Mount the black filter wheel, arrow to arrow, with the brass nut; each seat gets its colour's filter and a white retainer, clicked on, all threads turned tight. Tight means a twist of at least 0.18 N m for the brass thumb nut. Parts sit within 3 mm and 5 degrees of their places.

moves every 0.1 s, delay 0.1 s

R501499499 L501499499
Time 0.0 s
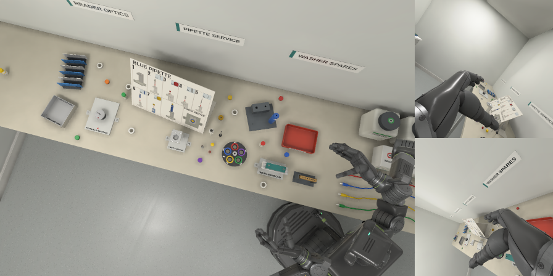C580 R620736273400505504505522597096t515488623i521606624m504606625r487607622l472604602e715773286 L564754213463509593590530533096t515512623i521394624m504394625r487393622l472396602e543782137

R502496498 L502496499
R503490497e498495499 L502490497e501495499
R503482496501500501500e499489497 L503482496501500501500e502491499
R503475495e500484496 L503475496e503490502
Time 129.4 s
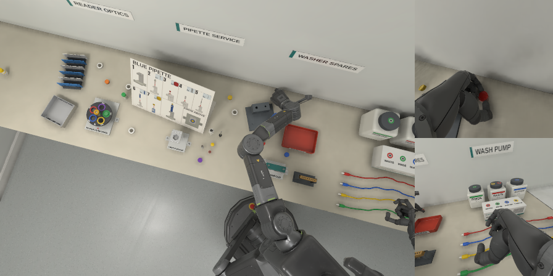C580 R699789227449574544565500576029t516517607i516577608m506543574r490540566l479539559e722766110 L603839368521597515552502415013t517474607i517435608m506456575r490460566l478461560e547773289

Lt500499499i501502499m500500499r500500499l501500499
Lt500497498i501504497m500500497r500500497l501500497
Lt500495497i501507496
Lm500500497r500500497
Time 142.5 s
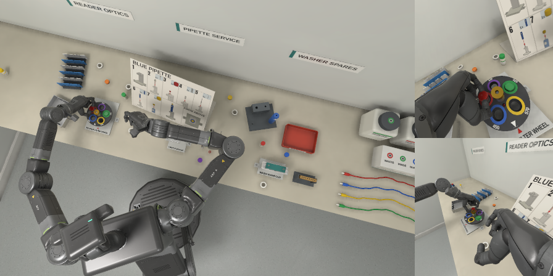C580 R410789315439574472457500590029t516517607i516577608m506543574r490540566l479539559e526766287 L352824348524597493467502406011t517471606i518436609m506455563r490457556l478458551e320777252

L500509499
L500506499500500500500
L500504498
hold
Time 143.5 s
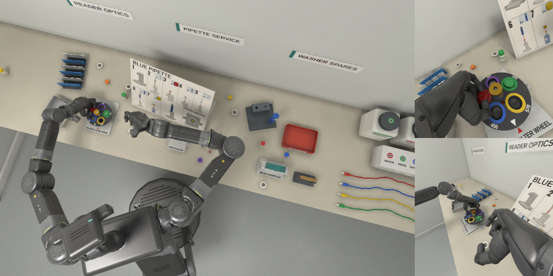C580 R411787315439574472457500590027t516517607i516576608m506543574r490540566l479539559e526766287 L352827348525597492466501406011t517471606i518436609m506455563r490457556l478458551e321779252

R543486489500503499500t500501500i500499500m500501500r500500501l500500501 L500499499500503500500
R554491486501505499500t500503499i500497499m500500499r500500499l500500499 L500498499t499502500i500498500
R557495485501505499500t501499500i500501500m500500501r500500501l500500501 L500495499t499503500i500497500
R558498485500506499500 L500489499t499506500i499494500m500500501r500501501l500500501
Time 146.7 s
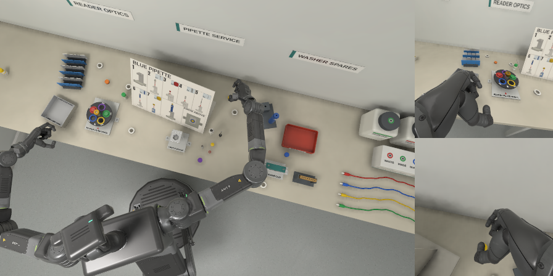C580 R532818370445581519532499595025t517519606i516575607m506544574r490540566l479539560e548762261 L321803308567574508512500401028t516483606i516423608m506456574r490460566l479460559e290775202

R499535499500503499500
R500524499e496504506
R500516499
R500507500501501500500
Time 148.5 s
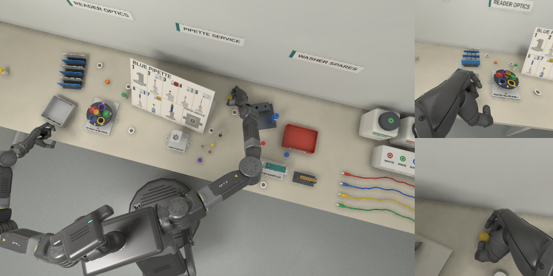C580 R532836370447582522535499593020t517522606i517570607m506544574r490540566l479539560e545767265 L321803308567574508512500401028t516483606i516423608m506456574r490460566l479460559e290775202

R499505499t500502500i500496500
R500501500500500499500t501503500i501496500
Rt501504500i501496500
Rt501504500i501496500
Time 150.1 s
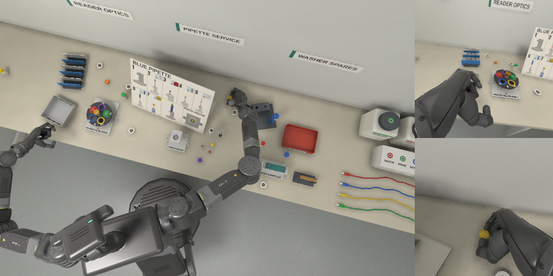C580 R531839370447582521535498593010t517528607i518564608m506544567r490540559l479540554e545768265 L321803308567574508512500401028t516483606i516423608m506456574r490460566l479460559e290775202

R500493499m500500497r500501498l500501498
R500483499
R500468499
R500454499m500501499r499501499l500501499
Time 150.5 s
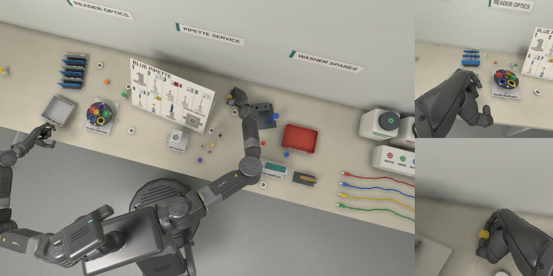C580 R532835370447582521535498594010t517528607i518564608m506544564r490541557l478541552e545767265 L321803308567574508512500401028t516483606i516423608m506456574r490460566l479460559e290775202

R499444499
R500439499
R500438499
R500437500
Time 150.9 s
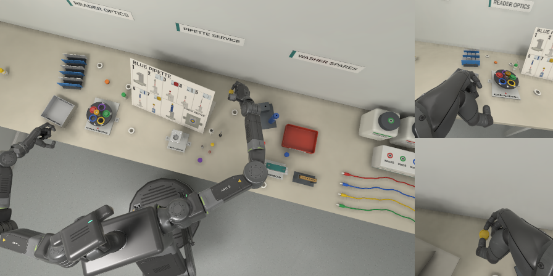C580 R532814370447582522536498593011t517529607i518564608m506545563r490542556l478542551e549761260 L321803308567574508512500401028t516483606i516423608m506456574r490460566l479460559e290775202

R499438500
R499437499
R496438499
R493439498
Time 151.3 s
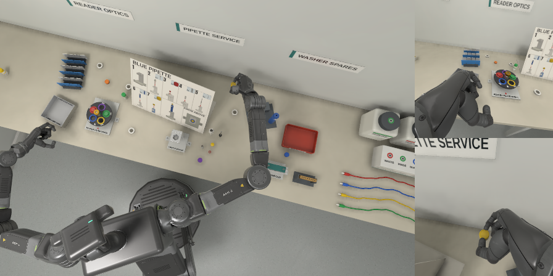C580 R532791370447582522536498593011t517529607i518564608m506545563r490542556l478542551e550757258 L321803308567574508512500401028t516483606i516423608m506456574r490460566l479460559e290775202

R482444496
R468453493
R454467491
R445481489
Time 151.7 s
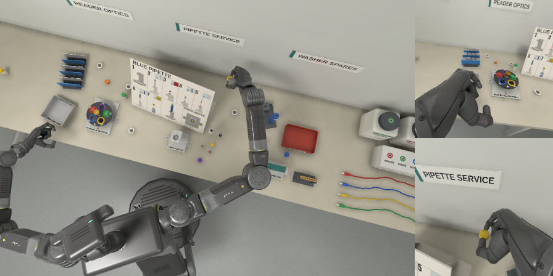C580 R524771368447582521536498593011t517529607i518564608m506545563r490542556l478542551e549755259 L321803308567574508512500401028t516483606i516423608m506456574r490460566l479460559e290775202

R440492488
R439498488
R439499488e496498510
R440499488e494498513
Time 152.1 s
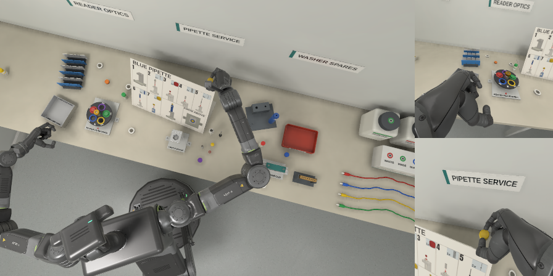C580 R501768363448582522536498593011t517529607i518564608m506545563r490542556l478542551e548755261 L321803308567574508512500401028t516483606i516423608m506456574r490460566l479460559e290775202

R440499488e491497517
R439500488499499501500 Le499498500
R440499488
R440499488
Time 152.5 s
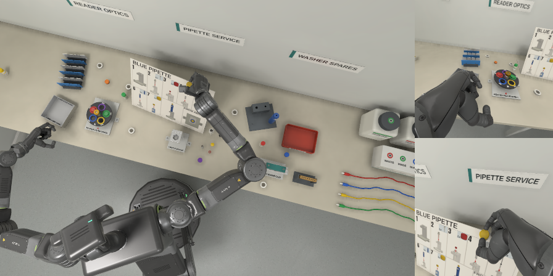C580 R478768359447582521535499594011t517529607i518564608m506545563r490542556l478542551e545754267 L321803308567574508512500401028t516483606i516423608m506456574r490460566l479460559e290775202

R441499488500500500500
R440499487500501500500
R440499487500502500500e470494533
R440499487500504500500
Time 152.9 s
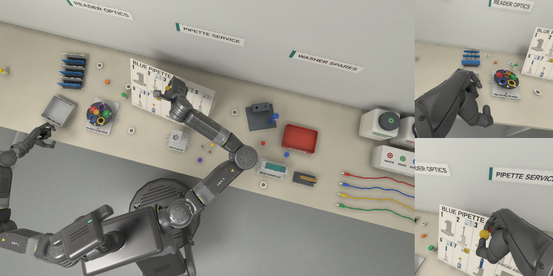C580 R455768354447582521536499593011t517529607i518564608m506545563r490542556l478542551e537754278 L321804308567574508512500401028t516483606i516423608m506456574r490460566l479460559e290774202

R440498488500505500500
R441498487500506500500
R440499487500507500500
R441499487500508500500e443492531
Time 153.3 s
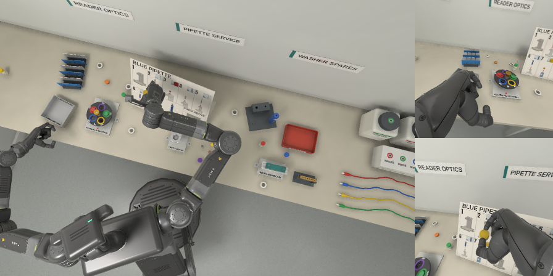C580 R431768349449582525542499591011t517529607i518564608m506545563r490542556l478542551e521752292 L321804308567574508512500401028t516483606i516423608m506456574r490460566l479460559e290775202

R441499487500508500500e441488526
R441498487501508500500
R441499487501508500500
R441499487500509500500
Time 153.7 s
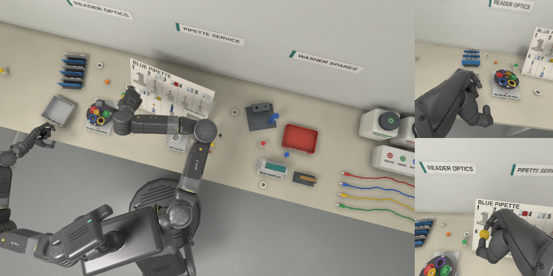C580 R408768344452582531552499585011t517529607i518564608m506545563r490542556l478542551e498748302 L321803308567574508512500401028t516483606i516423608m506456574r490460566l479460559e290774202

R441499487500509500500e428491506
R441499487500509501500e429491500
R442501487500509501500e429492494
R443503487500509501500
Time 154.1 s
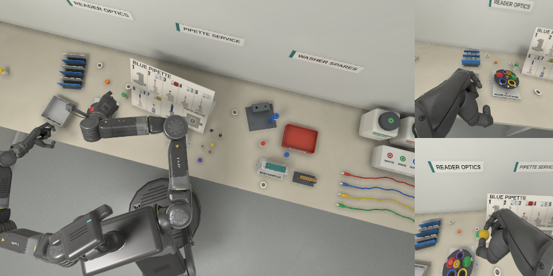C580 R385768339456582536562499578011t517529607i518564608m506545563r490542556l478542551e470745305 L320804308567574508512500401028t516483606i516423608m506456574r490460566l479460559e290774202

R446513488501509500500
R454528489501508500500e443506483
R467543492500508500500e457511485
R483551496500508501500t500504498i502492496r500501499e471518490
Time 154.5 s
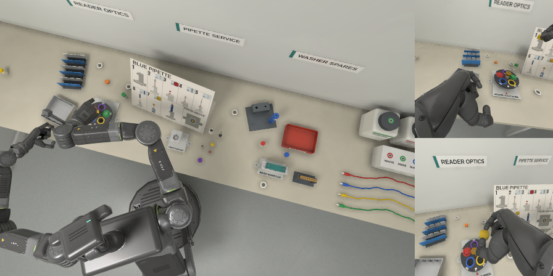C580 R364775335461582541571498570011t517529607i518564608m506545563r490542556l478542551e445745299 L320804308567574508512500401028t516483606i516423608m506456574r490460566l479460559e290774202

R495558498500508501500e483534495
R500559499500507500500
R501557499500506500500
R501555499500506500500
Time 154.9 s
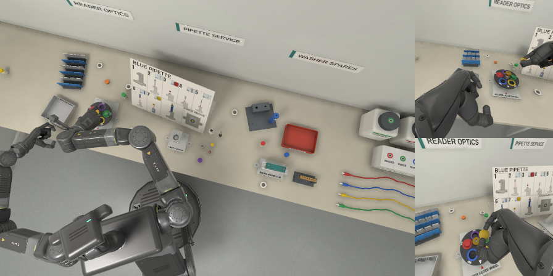C580 R361798335465582545578499562011t517529607i518564608m506545563r490543556l478542551e437756296 L321804308567574508512500401028t516483606i516423608m506456574r490460566l479460559e290775202

R501542498500504500500
R501521498
R501504499
hold
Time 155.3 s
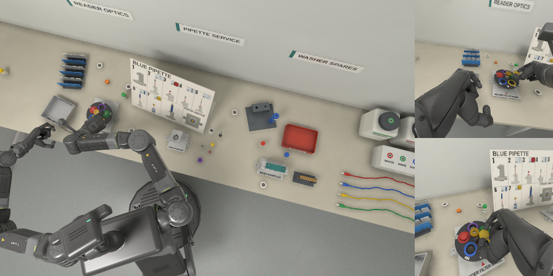C580 R361812335467582547581499559011t517529607i518564608m506545563r490543556l478542551e434766294 L320804308567574508512500401028t516483606i516423608m506456574r490460566l479460559e290775202

hold
hold
hold
R503498500
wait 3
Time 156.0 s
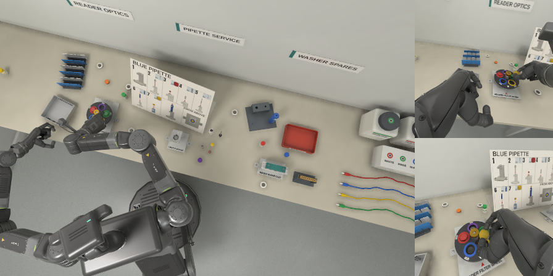C580 R362812335467582546581499559011t517529607i518564608m506545563r490543556l478542551e434766294 L321804308567574508512500401028t516483606i516423608m506456574r490460566l479460559e290775202

R501512499500501500500e497513496
R501523499500502500500e495525492
R501527498500502500500
R501518499
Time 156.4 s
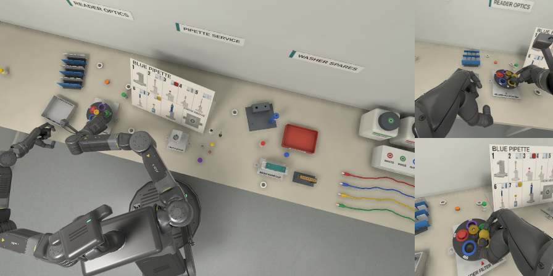C580 R362819335468583547582499557011t517529607i518564608m506545563r490543556l478542551e434773292 L320804308567574508512500401028t516483606i516423608m506456574r490460566l479460559e290774202

R502510499
hold
hold
hold
hold
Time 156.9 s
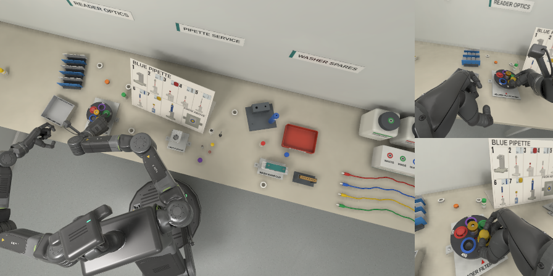C580 R362822335468582547582499557011t517529607i518564608m506545563r490543556l478542551e433775292 L320804308567574508512500401028t516483606i516423608m506456574r490460566l479460559e290774202

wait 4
R502503500
R503508500
R503511500
R502510499
R501508499e499511496
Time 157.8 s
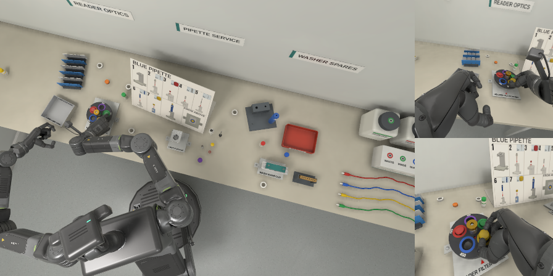C580 R362824335468582547582499557011t517529607i518564608m506545563r490543556l478542551e434776292 L320804308567574508512500401028t516483606i516423608m506456574r490460566l479460559e290774202

R501505499e499512496
R501502499
hold
hold
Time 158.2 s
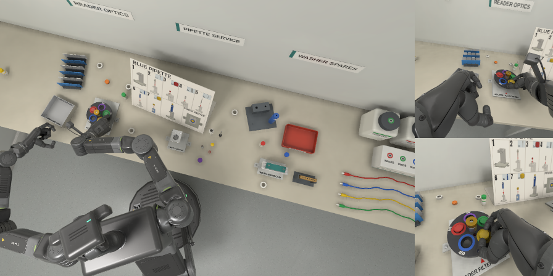C580 R362827335468582547582499557011t517529607i518564608m506545563r490543556l478542551e434780291 L321804308567574508512500401028t516483606i516423608m506456574r490460566l479460559e290775202

hold
R502499500500501500500t500503499i500494497
R502499500500503500500t500501500i500498499
R501499499t500499500i500501500
R501499499500503500500t500499500
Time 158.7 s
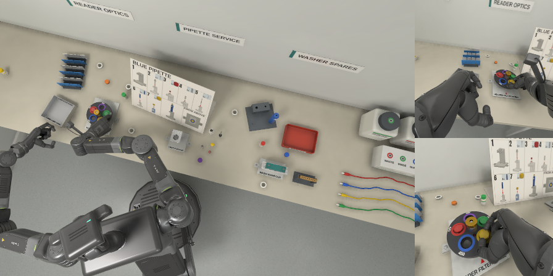C580 R362827335469582548583499556011t517528607i518564608m506545563r490543556l478542551e433780290 L320804308567574508512500401028t516483606i516423608m506456574r490460566l479460559e290775202

R501497499t499498500i500502500
R501494499t499497500i500502500
R501489500t499494499i500507499m500500502r500499501l500499501
R501483500t500492500i499509499m500499506r500499502
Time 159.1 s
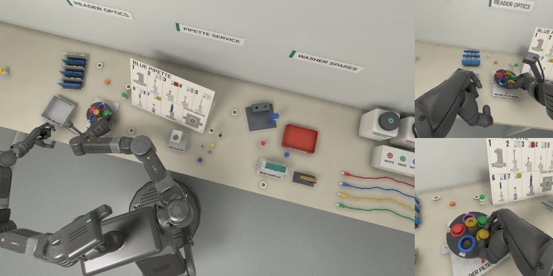C580 R362826335471582548584499554014t517526607i518566608m506545563r490543556l478542551e432780290 L320804308567574508512500401028t516483606i516423608m506456574r490460566l479460559e290775202

R502473500t500494500m500500506r500500505l501498505
R501463499t500497500i499503500m500500506r500499504l501499503
R503451499m500500506r500499507l501498506e502474507
R506444499e504464509
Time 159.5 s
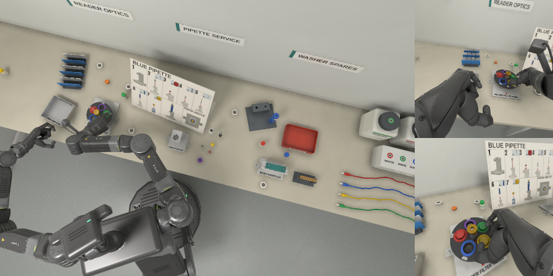C580 R362815335471582548584499554026t517519607i517575608m506544570r490541560l478540555e433773292 L321804308567574508512500401028t516483606i516423608m506456574r490460566l479460559e290775202

R514441498r500499505l500499504e512458513
R524445497r500500502e522455516
R537453496e533455518
R548463496e544465518
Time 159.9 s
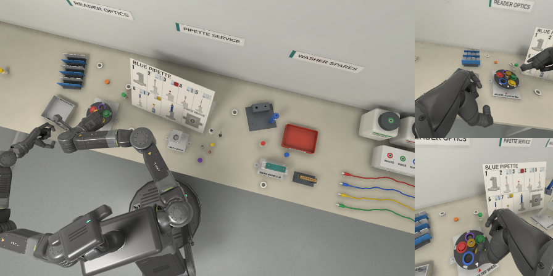C580 R367796334470582549584499554025t517519606i517574608m506544574r490540565l478539559e437761296 L320804308567574508512500401028t516483606i516423608m506456574r490460566l479460559e290775202

R556475494e549474516
R560485494r500500501e553479513
R562493494e557483510
R563497494e557487506
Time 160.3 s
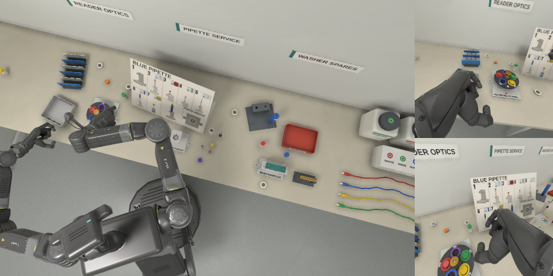C580 R386785333470582549584499554025t517519606i517574608m506544574r490541566l478539559e456749303 L321804308567574508512500401028t516483606i516423608m506456574r490460566l479460559e290774202

R563500493e559494503
R562500493e559495499
R563501493e560487493
R563500494e561486488
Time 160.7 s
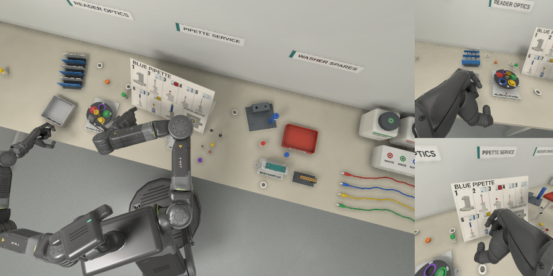C580 R410784331470582549584499554025t517519606i517574608m506544574r490541566l478539559e479745305 L321804308567574508512500401028t516483606i516423608m506456574r490460566l479460559e290775202

R563499494e562493484
R562500493e562504481
R561499493e563503475
R562500493
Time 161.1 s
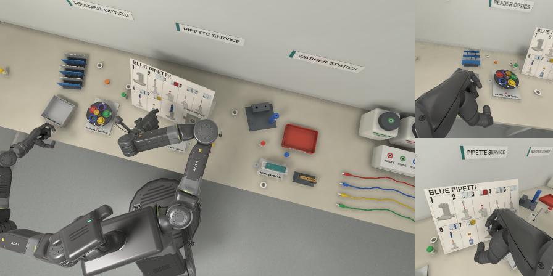C580 R434784329470582549584499554025t517519606i517574608m506544574r490541566l478539559e504742299 L321804308567574508512500401028t516483606i516423608m506456574r490460566l479460559e290775202

R562499494
R562500493
R562499493
R561499492
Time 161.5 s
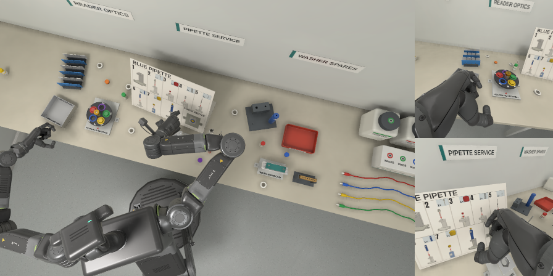C580 R458785327470582548584499554025t517519606i517574608m506544574r490541566l478539559e528746286 L321804308567574508512500401028t516483606i516423608m506456574r490460566l479460559e290774202

R561499490
R561499489
R561498488500501500500
R560499487499502499500
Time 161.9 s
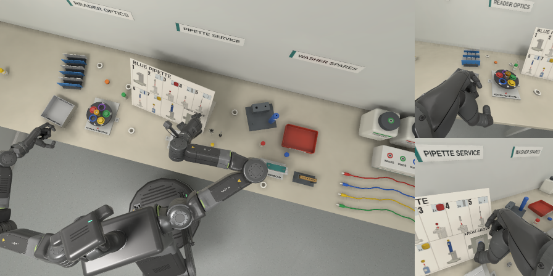C580 R482785324470582548584499554025t517519606i517574608m506544574r490541566l478539559e548753261 L321804308567574508512500401028t516483606i516423608m506456574r490460566l479460559e290775202

R559499486497504498500
R559499485496505498500e509520440
R558498484495506498500e504519449
R558499483495507497500
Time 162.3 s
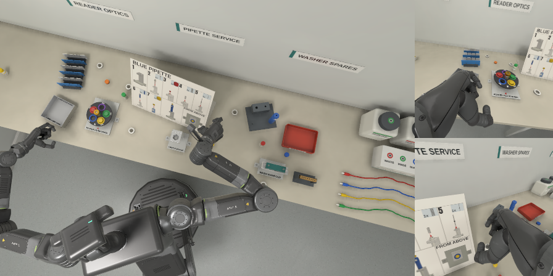C580 R505784319474584547586499551025t517519606i517574608m506544574r490541566l478539559e556760235 L321803308567574508512500401028t516483606i516423608m506456574r490460566l479460559e290775202

R557499483494507496500
R557500483494507497500
R557499483493508497500e497508469
R558499483493508497500e496506474
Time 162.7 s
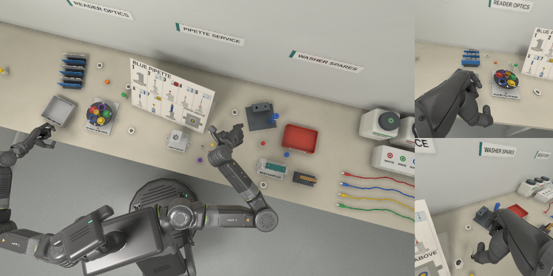C580 R528784312481589542590499543025t517519606i517574608m506544574r490541566l478539559e557765218 L321803308567574508512500401028t516483606i516423608m506456574r490460566l479460559e290775202

R557498484493508497500e497503480
R557499484493509497500e497501484
R557499484492509497500e499500488
R553499485492508497500
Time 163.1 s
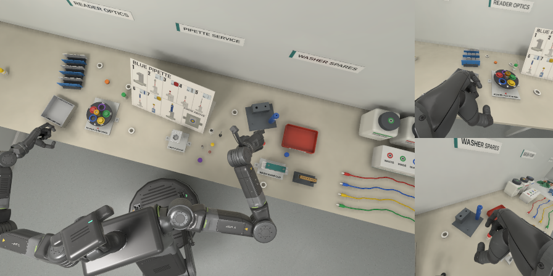C580 R554784305489593535595499531025t517519606i517574608m506544574r490541566l478539559e555767208 L321803308567574508512500401028t516483606i516423608m506456574r490460566l479460559e290775202

R535499489495505498500
R514500495
R501499500500501499500
hold
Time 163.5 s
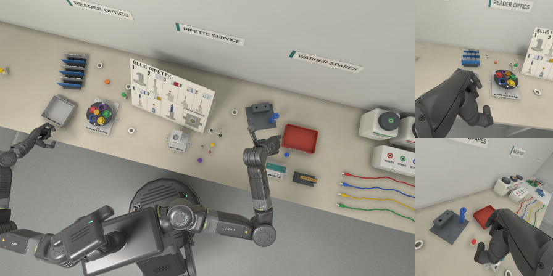C580 R566784301493595529597499526025t517519606i517574608m506544574r490541566l478539559e555767206 L321803308566574508512500401028t516483606i516423608m506456574r490460566l479460559e290775202

hold
R521499495497503499500
R543500488494506499500
R558502483492509499500e501495501
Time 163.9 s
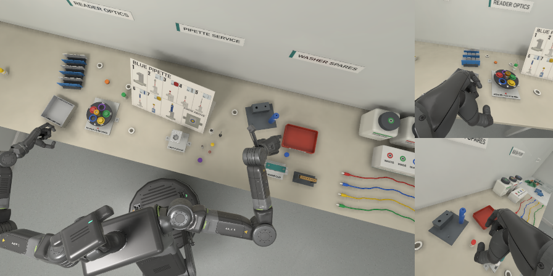C580 R568784301494596529597499525025t517519606i517574608m506544574r490541566l478539559e555766207 L321803308567574508512500401028t516483606i516423608m506456574r490460566l479460559e290775202

R558505483492509498500e501495503
R555513485492508498500e501496503
R551523486492508498500
R542534488492508499500
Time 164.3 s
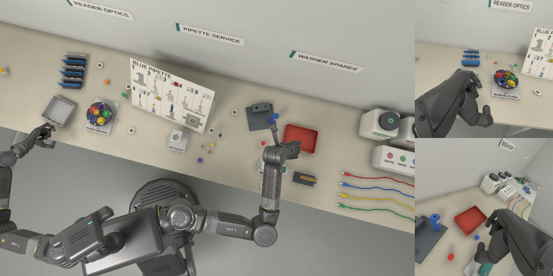C580 R591787294498598519599499514025t517519606i517574608m506544574r490541566l478539559e555764207 L321803308567574508512500401028t516483606i516423608m506456574r490460566l479460559e290774202

R534544491493508499500
R523553494493507499500
R514556497494506499500e502505511
R505556499494506499500
